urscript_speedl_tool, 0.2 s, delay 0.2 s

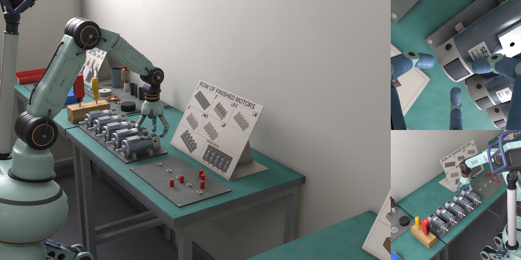R -169 845 2124, 0 100 0, -86 0 51, 55, tips 0 -39 137, 27 16 132, -31 18 136. Base. Camera 1722, 0 36 93, 100 0 0

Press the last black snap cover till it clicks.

speedl(in_tool([0.000, 0.001, -0.106, 0.00, 0.00, 0.00]), a=5)
rq_move(149)
set_thumb([0.000, 0.020, -0.003])
set_index([-0.080, -0.050, -0.003])
set_middle([0.023, -0.013, -0.004])
set_base([0.000, 0.000, 0.00])
